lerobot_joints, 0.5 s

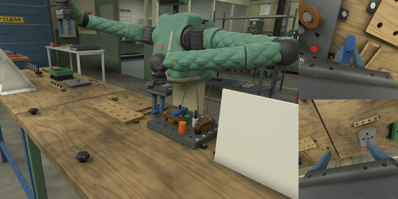R joints 106 48 -85 104 -75 104 -122, 737 -228 362, 0 0 -100, 0 -100 0, 110. L joints 79 78 -88 126 82 -84 61, 581 413 37, 0 0 -100, 21 -98 0, 28. Torso joints 665. Base. Camera 1212 1095 382, -61 -73 -31, -77 64 1
{"right_j1.pos": 106.4, "right_j2.pos": 48.3, "right_j3.pos": -84.9, "right_j4.pos": 104.2, "right_j5.pos": -75.2, "right_j6.pos": 103.7, "right_j7.pos": -121.8, "right_grip.pos": 100, "left_j1.pos": 78.9, "left_j2.pos": 77.6, "left_j3.pos": -88.3, "left_j4.pos": 126.4, "left_j5.pos": 82.5, "left_j6.pos": -83.8, "left_j7.pos": 61.1, "left_grip.pos": 25, "t1.pos": 665.5, "forward.pos": 0.0, "left.pos": 0.0, "turn_left.pos": 0.0}

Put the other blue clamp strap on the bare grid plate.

{"right_j1.pos": 106.3, "right_j2.pos": 48.3, "right_j3.pos": -84.9, "right_j4.pos": 104.2, "right_j5.pos": -75.2, "right_j6.pos": 103.7, "right_j7.pos": -121.8, "right_grip.pos": 100, "left_j1.pos": 81.9, "left_j2.pos": 82.1, "left_j3.pos": -83.7, "left_j4.pos": 125.0, "left_j5.pos": 87.6, "left_j6.pos": -88.8, "left_j7.pos": 73.7, "left_grip.pos": 0, "t1.pos": 665.6, "forward.pos": 0.0, "left.pos": 0.0, "turn_left.pos": 0.0}
